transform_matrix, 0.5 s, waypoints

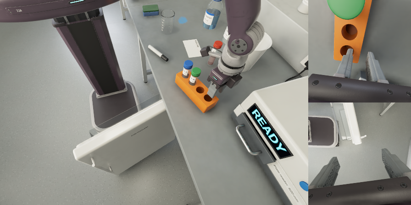R 484 -142 1065, 5 29 -96, 97 21 11, 94. L 461 457 874, 1 1 -100, -29 96 1, 31. Camera 704 160 1344, -48 13 -87, 28 96 -2
right matrix: -0.234 0.971 0.048 0.484 0.934 0.211 0.288 -0.142 0.269 0.112 -0.957 1.065; gripper: 0.094
left matrix: -0.957 -0.289 0.006 0.461 -0.289 0.957 0.007 0.457 -0.008 0.005 -1.000 0.874; gripper: 0.031

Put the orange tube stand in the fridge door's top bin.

left matrix: -0.958 -0.288 0.006 0.464 -0.288 0.958 0.007 0.451 -0.008 0.005 -1.000 0.862
